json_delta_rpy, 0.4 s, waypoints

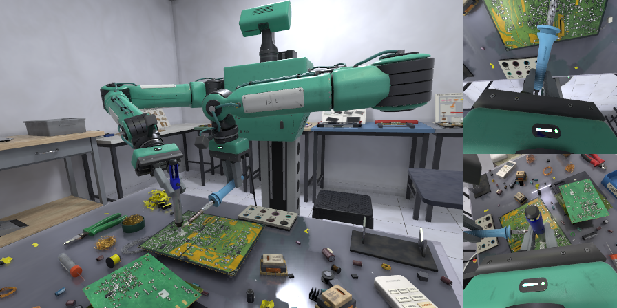R 619 -59 147, 27 72 -64, 94 -35 1, 20. L 473 23 126, -16 6 -99, -34 -94 0, 19. Base. Camera 1018 289 333, -88 -43 -21, -43 90 -5

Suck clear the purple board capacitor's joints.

{"right": {"position": {"x": -3.3, "y": 1.4, "z": -9.4}, "grip": 0.00}, "left": {"position": {"x": 75.8, "y": -9.5, "z": 54.3}, "rotation": {"roll": 0.2, "pitch": 0.1, "yaw": 0.0}, "grip": 0.00}}
